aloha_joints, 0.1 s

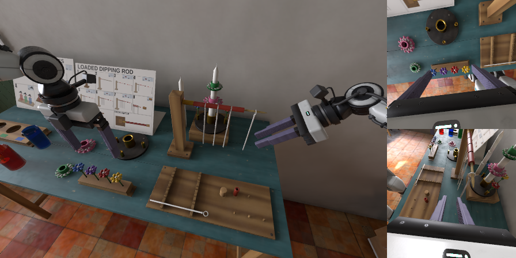R joints 79 44 -82 76 -58 66 -67, 553 -117 166, 1 71 -71, 100 -1 1, 32. L joints -30 117 21 112 108 -71 31, 395 383 170, 0 0 -100, 0 -100 0, 128. Torso joints 387. Base. Camera 151 18 553, 71 16 -68, 22 -98 0
[-0.526, 2.045, 0.365, 1.957, 1.885, -1.235, 0.542, 1.00, 1.375, 0.761, -1.425, 1.327, -1.008, 1.157, -1.168, 0.25, 0.387, 0.000, 0.000, 0.000]

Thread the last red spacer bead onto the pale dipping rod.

[-0.526, 2.045, 0.365, 1.957, 1.885, -1.235, 0.542, 1.00, 1.332, 0.855, -1.472, 1.537, -1.040, 1.033, -1.106, 0.25, 0.387, 0.000, 0.000, 0.000]
